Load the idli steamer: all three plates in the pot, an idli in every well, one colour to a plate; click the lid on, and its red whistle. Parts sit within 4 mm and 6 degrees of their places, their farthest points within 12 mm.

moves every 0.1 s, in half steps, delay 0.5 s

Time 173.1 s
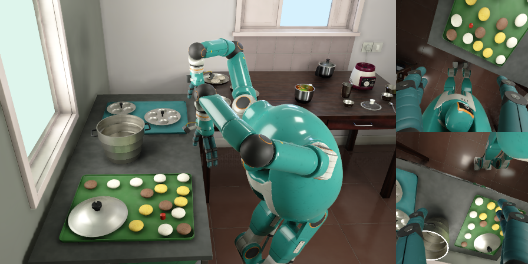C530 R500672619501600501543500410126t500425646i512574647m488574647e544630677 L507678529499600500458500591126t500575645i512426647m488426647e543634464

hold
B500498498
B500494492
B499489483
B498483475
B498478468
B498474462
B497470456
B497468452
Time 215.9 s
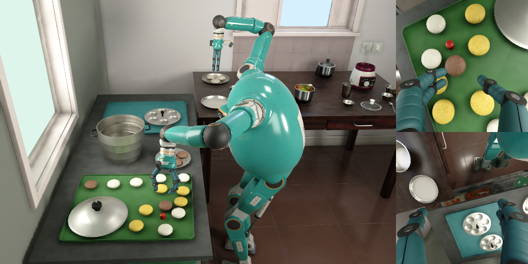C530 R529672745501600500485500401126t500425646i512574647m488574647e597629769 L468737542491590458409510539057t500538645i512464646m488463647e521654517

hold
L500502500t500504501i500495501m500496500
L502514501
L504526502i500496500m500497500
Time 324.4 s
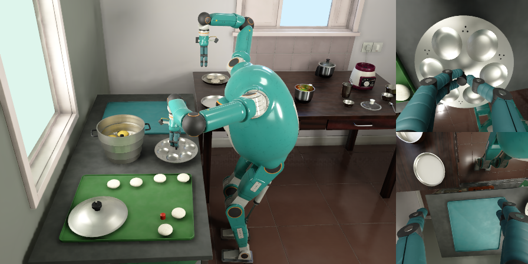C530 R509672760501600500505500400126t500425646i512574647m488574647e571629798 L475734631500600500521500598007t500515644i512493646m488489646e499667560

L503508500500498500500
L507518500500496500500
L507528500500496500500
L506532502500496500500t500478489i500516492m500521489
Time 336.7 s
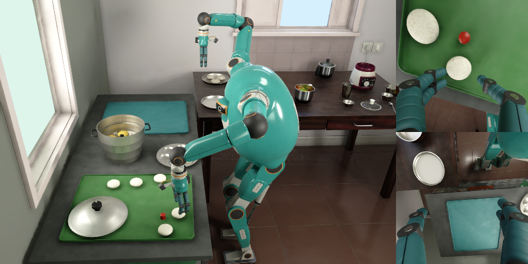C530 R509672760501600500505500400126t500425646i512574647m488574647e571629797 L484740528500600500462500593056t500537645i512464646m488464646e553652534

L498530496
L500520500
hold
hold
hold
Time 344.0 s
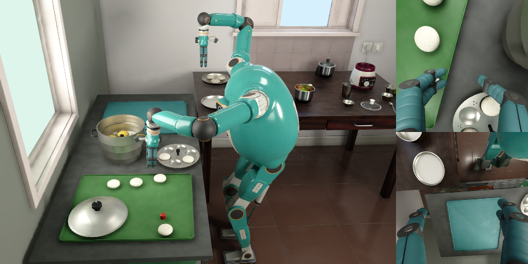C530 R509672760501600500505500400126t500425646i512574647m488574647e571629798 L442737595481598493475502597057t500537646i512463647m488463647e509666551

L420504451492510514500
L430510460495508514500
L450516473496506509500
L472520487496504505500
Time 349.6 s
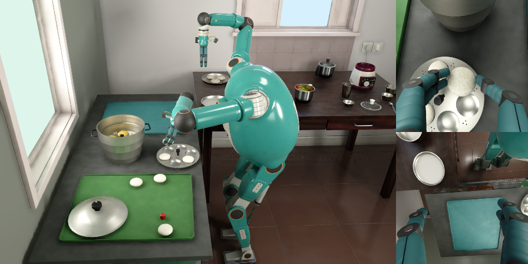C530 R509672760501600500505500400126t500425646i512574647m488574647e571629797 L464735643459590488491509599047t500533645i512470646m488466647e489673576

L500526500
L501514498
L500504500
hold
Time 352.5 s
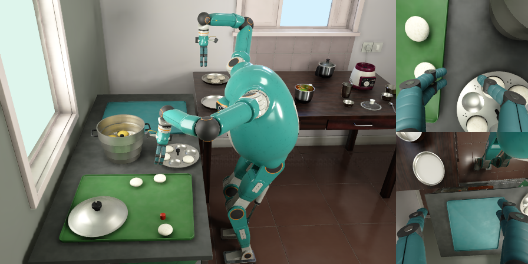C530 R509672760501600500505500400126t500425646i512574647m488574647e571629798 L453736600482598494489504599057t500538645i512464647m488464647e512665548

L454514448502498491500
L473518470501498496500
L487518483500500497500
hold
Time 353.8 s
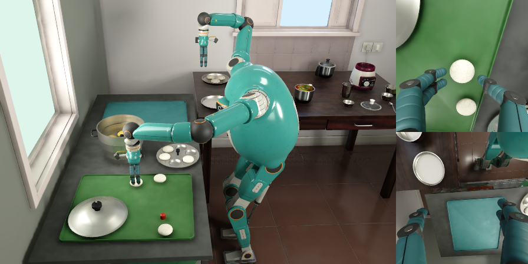C530 R509672760501600500505500400126t500425646i512574647m488574647e571629798 L434740574500600500487500599057t500538645i512464647m488464647e505671554

hold
hold
Lt500491500i500508500m500508500
Lt500498500i500501500m500501500
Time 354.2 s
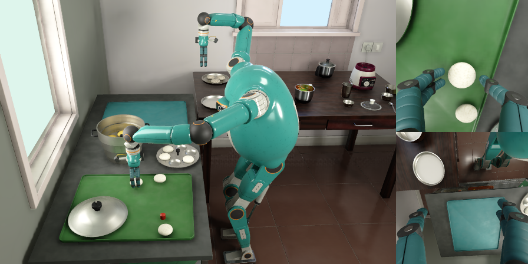C530 R509672760501600500505500400126t500425646i512574647m488574647e571629798 L433746574500600500487500599064t500541645i512460647m488460647e504674555

Lt500496500i500503500m500503500
Lt500495500i500505500m500505500
Lt500495500m500505500
Lt500495500m500505500
Lt500499500i500501500m500501500
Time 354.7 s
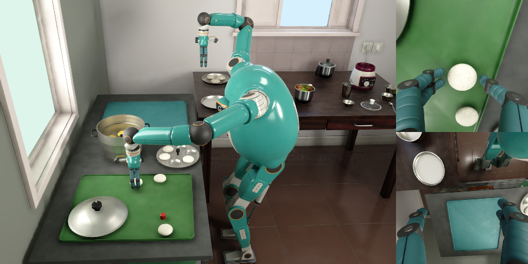C530 R509672760501600500505500400126t500425646i512574647m488574647e571629798 L433746574500600500487500599058t500538646i512463647m488463647e504674555

Lt500497499i500503499m500502499
L503492502
L505478506t500496499m500503499
L519466519m500502500
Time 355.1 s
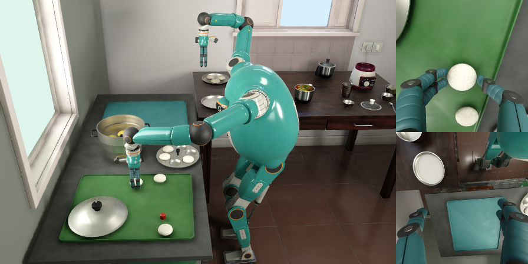C530 R509672760501600500505500400126t500425646i512574647m488574647e571629798 L433746574500600500487500599049t500534646i512467647m488467647e504674555

L537460537
L554464555500502500500
L567476564e524472481
L572484571
L574490572501502498500
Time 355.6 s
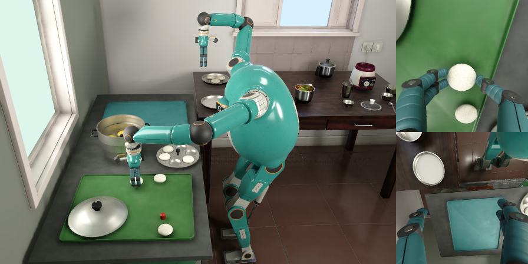C530 R509672760501600500505500400126t500425646i512574647m488574647e571629798 L434743575500600500487500599048t500533645i512468647m488468646e506671553

L575496573
L572498574500502500500
L569498568500502500500
L565498563501502498500
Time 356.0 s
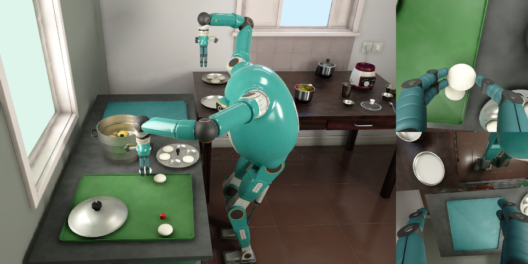C530 R509672760501600500505500400126t500425646i512574647m488574647e571629798 L447736587500600500487500599048t500533645i512468646m488468646e511665549

L552498551501502498500
L535498536
L519500521
hold
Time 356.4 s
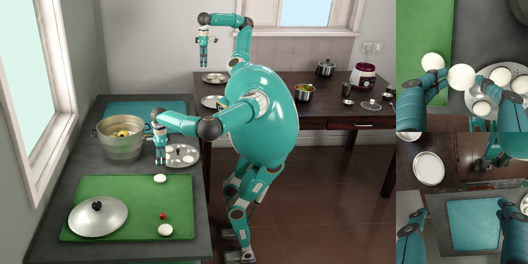C530 R509672760501600500505500400126t500425646i512574647m488574647e571629798 L464735604499600500489500599048t500533645i512468646m488468646e512664548

L502500501
hold
hold
L499510502
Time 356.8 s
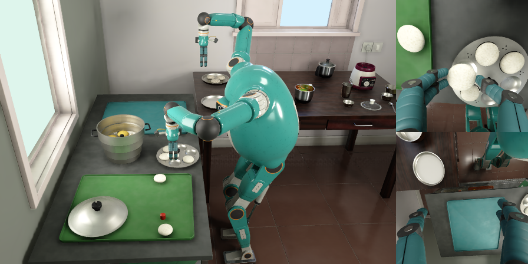C530 R509672760501600500505500400126t500425646i512574647m488574647e571629798 L474735614500600500490500600048t500533645i512468646m488468646e511665549

L498524503
L499536504e491512506
L499542504
L500536503
L499524502
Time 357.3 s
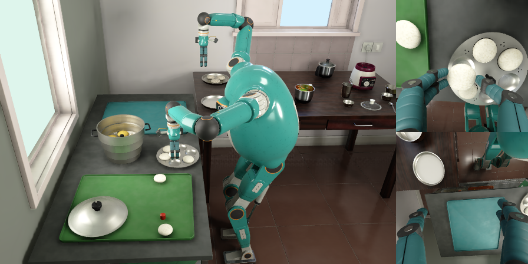C530 R509672760501600500505500400126t500425646i512574647m488574647e571629798 L474735614500600500490500600048t500533645i512468646m488468646e510665549

L500514500
hold
L500500500
hold
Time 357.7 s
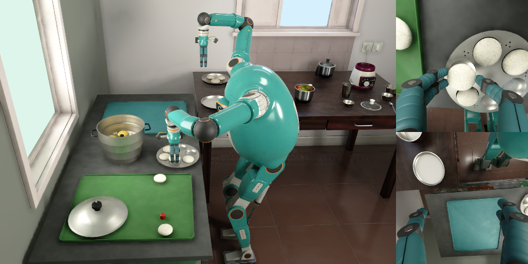C530 R509672760501600500505500400126t500425646i512574647m488574647e571629797 L474743615500600500490500600048t500533645i512468646m488468646e509669551

Lt500498500i500502500
Lt500499500i500501500m500501500
Lt500501500i500499500m500499500
Lt500502500i500498500m500497500
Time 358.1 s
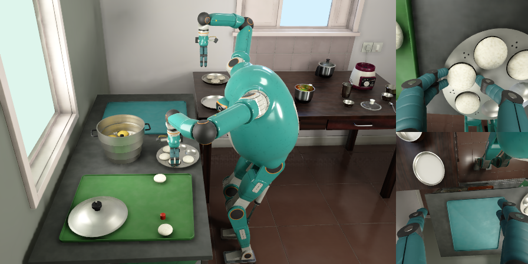C530 R509672760501600500505500400126t500425646i512574647m488574647e571629797 L474746615500600500490500600048t500533645i512468646m488468646e508670551

Lt500504500i500496500m500496500
Lt500503500
Li500498500
hold
L501498498t500501500
L500486493
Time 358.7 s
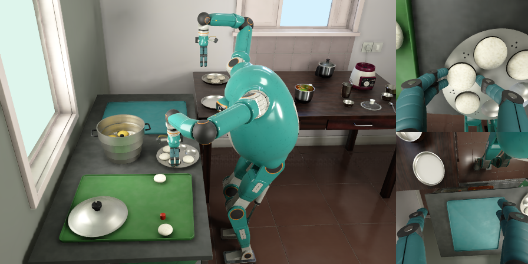C530 R509672760501600500505500400126t500425646i512574647m488574647e571629797 L474746615500600500490500600050t500534645i512466647m488467647e508670551

L497472483500496500500
L498466456500488500500
L498468432500480500500
L500478413500474500500
L499486400500470500500
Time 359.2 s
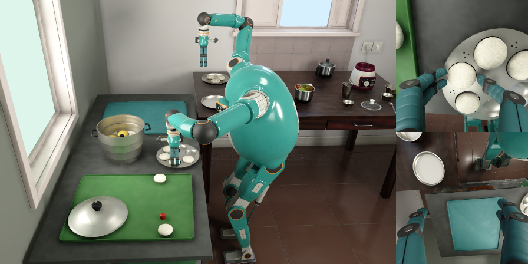C530 R509672760501600500505500400126t500425646i512574647m488574647e571629797 L474745615500600500490500600055t500537645i512464647m488464646e509669550

L499492397498470499500
L497496396498470499500
L497498396500470500500e553476482
L499498397500470500500
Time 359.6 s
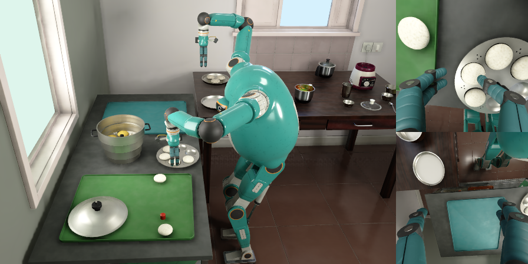C530 R509672760501600500505500400126t500425646i512574647m488574647e571629797 L474738604500600500479499598056t500537645i512464647m488464646e520664543

L497498396499470502500
L499502397498470499500
L497500396498470499500
L499500397499470502500
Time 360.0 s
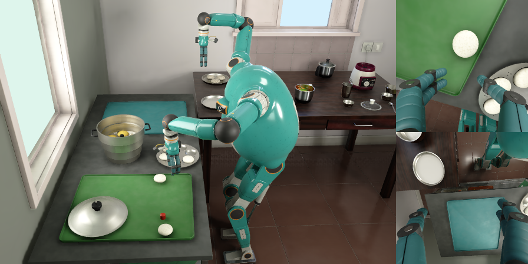C530 R509672760501600500505500400126t500425646i512574647m488574647e571629797 L473737581500600500457500590056t500537645i512464647m488464646e533659537

L499498397499470502500
L499498397498470499500
L498500399498472499500
L497502400500472500500
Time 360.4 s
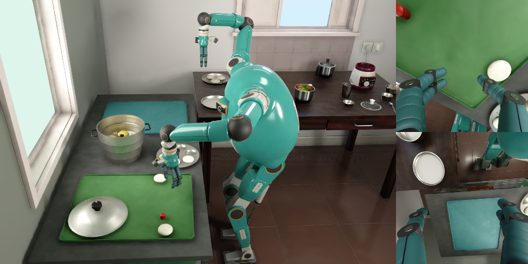C530 R509672760501600500505500400126t500425646i512574647m488574647e571629798 L473737558500600501437500578056t500537645i512464647m488464646e541656535

L499502404499472502500
L499504407497472500500
L498506412498474499500e475514504
L497510423500478500500
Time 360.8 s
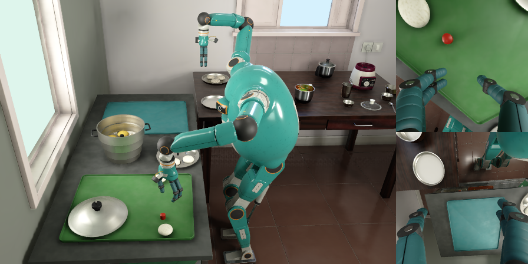C530 R509672760501600500505500400126t500425646i512574647m488574647e571629798 L472736535500600501421500561056t500537645i512464647m488464646e544656535

L497512443499484502500
L501516466497490500500
L499510484
L501504496498498499500
